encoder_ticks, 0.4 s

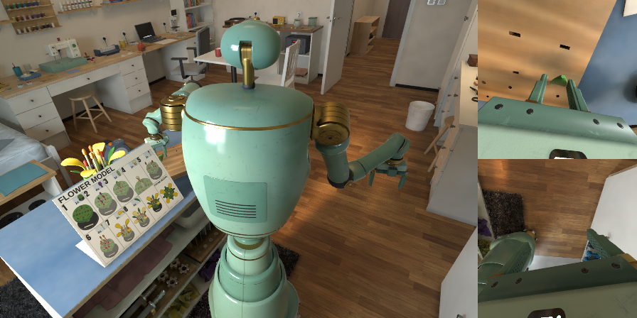R joints 25 10 49 87 40 -134 -2, 349 -559 43, 0 -1 -100, -1 -100 1, 110. L joints 89 8 126 84 -68 -63 147, 366 532 67, 3 3 -100, -72 70 0, 38. Torso joints 380. Base. Camera -722 -191 876, 79 22 -57, 23 -97 -5
2328,2165,2604,3033,2504,524,2025,110,3065,2140,3484,3007,1272,1333,3715,38,380,0,0,2048

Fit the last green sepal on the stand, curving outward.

2328,2165,2604,3033,2504,524,2025,110,3072,2137,3481,3014,1271,1331,3714,0,380,0,0,2048
